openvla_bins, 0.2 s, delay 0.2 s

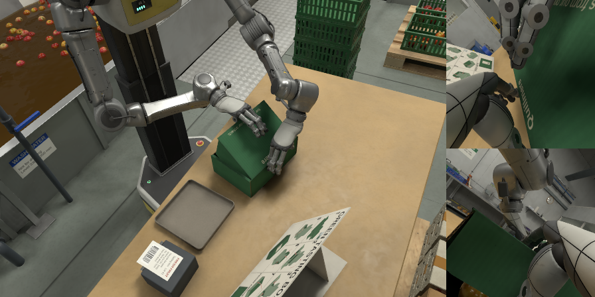R 100 -61 1189, 49 82 31, 52 1 -85, 104, tips 9 -9 133, 25 113 135, 6 113 135, -12 113 131. L 197 28 1183, 12 67 73, 60 -64 49, 104, tips 9 11 133, 25 -112 135, 6 -113 136, -11 -113 132. Base. Camera 1812, -10 -66 -75

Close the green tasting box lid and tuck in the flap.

110 114 140 139 120 134 252 128 128 128 128 128 128 128 128 128 128 128 128 128 128 128 128 128 128 255 128 128 128 128 128 128 128 128 128 128 128 128 128 128 128
